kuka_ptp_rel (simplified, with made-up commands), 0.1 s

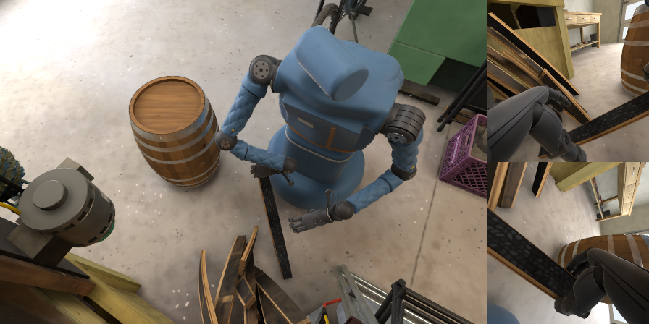R joints 70 17 -117 105 43 -115 145, 313 -182 313, -45 -32 -83, 68 -73 -8, 47, tips 18 16 124, 27 80 125, 6 80 124, -15 79 121. L joints 11 23 -24 110 44 -44 -5, 452 85 342, -15 -43 -89, -88 47 -8, 84, tips 17 3 123, 28 -97 125, 6 -97 125, -17 -97 121. Torso joints 13. Camera 937 116 1618, -41 -27 -87, -51 86 -3

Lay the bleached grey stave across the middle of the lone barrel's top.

R: PTP_REL {A1 2.07, A2 -1.65, A3 -0.78, A4 -0.04, A5 3.57, A6 0.04, A7 0.80}
R: GRIP(32.1)
L: PTP_REL {A1 2.77, A2 -1.01, A3 -3.32, A4 -5.02, A5 5.55, A6 2.40, A7 -5.05}
L: GRIP(83.7)
